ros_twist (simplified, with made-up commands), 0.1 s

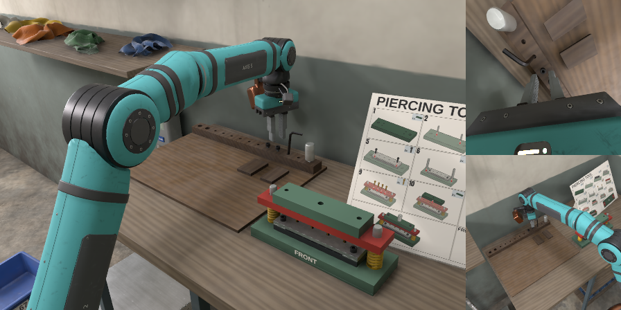R 916 -132 81, 0 0 -100, -78 63 0, 22. Base. Camera -111 -486 572, 81 39 -45, 40 -91 -6

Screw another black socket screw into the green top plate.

twist: {linear: {x: -0.005, y: -0.006, z: -0.086}, angular: {x: 0.00, y: 0.00, z: 0.00}}
gripper: {position: 0.022}
cmd_vel: {linear: {x: 0.000, y: 0.000}, angular: {z: 0.00}}
